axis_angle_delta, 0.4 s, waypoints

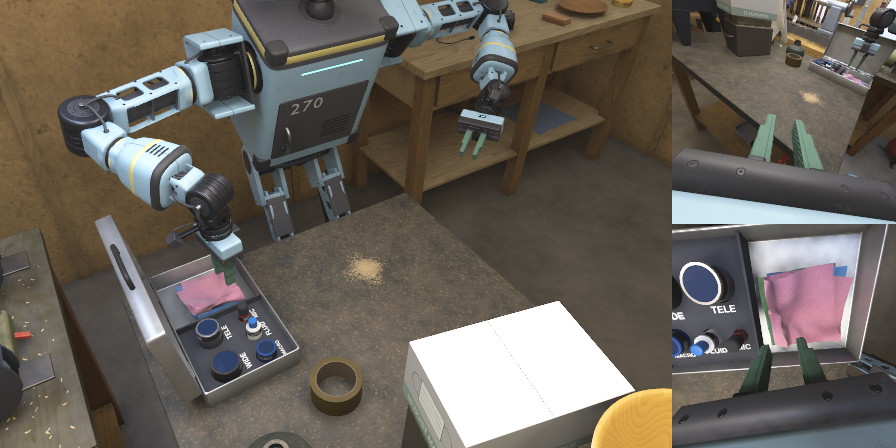R 412 -418 102, -1 0 -100, -98 -18 1, 32. L 389 268 170, 52 -79 -32, -84 -55 0, 22. Base. Camera 1237 -621 930, -66 38 -65, 50 86 0

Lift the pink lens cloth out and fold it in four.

right position: 0.2 0.3 -6.5; rotation: -0.93 -0.37 0.06 0.5
left position: 0.0 0.0 0.0
base: 0.0 0.0 0.0
